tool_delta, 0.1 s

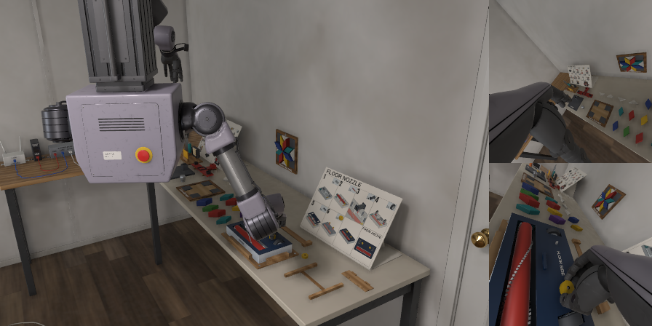R 96 901 1570, -1 100 1, 15 -1 99, 21, tips 15 28 124, 22 64 125, 5 64 124, -12 43 55, -28 40 51. L -298 299 1845, 0 100 0, -1 0 -100, 96, tips 15 12 123, 26 -105 124, 5 -106 125, -16 -106 122, -40 -102 103. Base. Camera 967, -1 35 94, 100 2 0

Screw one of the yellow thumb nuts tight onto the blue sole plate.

R500502500498499556485t503522493i499487496m500492497r500501500l500500500 L500500500 B500500500
